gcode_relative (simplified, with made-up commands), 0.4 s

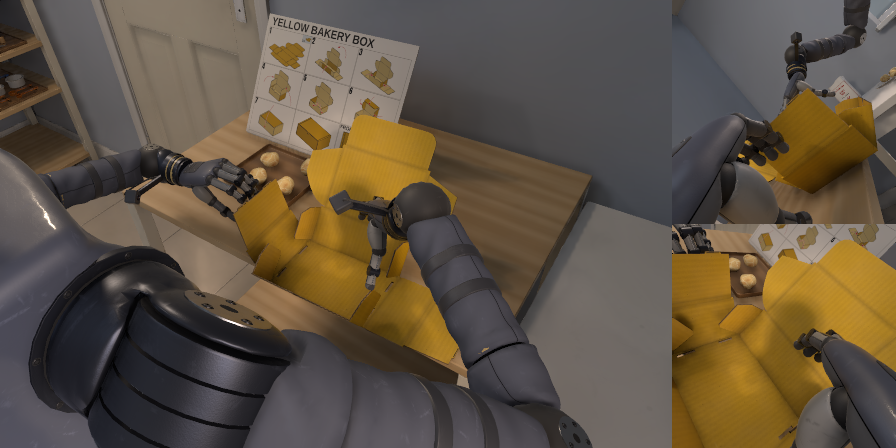R 504 -83 887, -13 24 -96, 82 57 3, 96, tips 15 -32 111, 21 125 111, 4 125 112, -13 126 109, -30 121 88. L 504 211 855, 16 -75 -64, -2 65 -76, 64, tips 15 -7 125, 21 -86 126, 4 -86 125, -12 -87 122, -28 -89 109. Base. Camera -24 -417 1500, 60 45 -66, 56 -82 -5

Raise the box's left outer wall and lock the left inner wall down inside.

T1 G91 G1 X1.1 Y-7.0 Z-2.8 A2.7 B4.8 C-15.6 S96.0
T2 G91 G1 X0.0 Y0.0 Z0.0 A0.0 B0.0 C0.0 S64.2
